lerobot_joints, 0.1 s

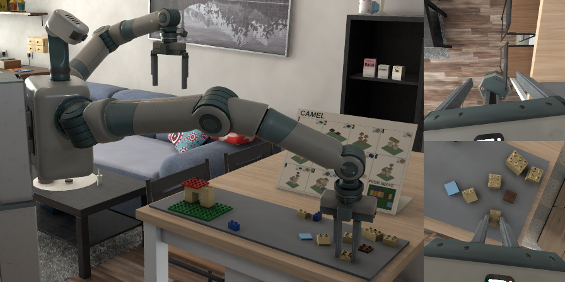R joints -65 129 6 42 -16 65 -79, 622 -744 913, 13 11 -99, 63 -78 0, 31. L joints 124 48 -93 105 -61 105 -84, 518 267 1204, 0 0 -100, 58 -82 0, 128. Torso joints 674. Base. Camera -225 -1763 1546, 40 88 -26, 91 -41 1
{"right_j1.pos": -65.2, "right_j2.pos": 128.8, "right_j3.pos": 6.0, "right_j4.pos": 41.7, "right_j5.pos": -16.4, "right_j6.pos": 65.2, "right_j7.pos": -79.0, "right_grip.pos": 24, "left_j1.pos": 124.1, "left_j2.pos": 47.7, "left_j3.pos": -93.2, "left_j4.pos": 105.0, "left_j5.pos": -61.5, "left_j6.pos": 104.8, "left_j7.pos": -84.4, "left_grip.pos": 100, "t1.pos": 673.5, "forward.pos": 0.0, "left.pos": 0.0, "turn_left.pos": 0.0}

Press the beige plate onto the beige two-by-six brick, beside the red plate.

{"right_j1.pos": -59.6, "right_j2.pos": 129.2, "right_j3.pos": 2.1, "right_j4.pos": 46.9, "right_j5.pos": -17.2, "right_j6.pos": 62.6, "right_j7.pos": -70.5, "right_grip.pos": 16, "left_j1.pos": 124.2, "left_j2.pos": 47.8, "left_j3.pos": -93.2, "left_j4.pos": 105.1, "left_j5.pos": -61.5, "left_j6.pos": 104.8, "left_j7.pos": -84.4, "left_grip.pos": 100, "t1.pos": 673.6, "forward.pos": 0.1, "left.pos": 0.2, "turn_left.pos": 0.0}
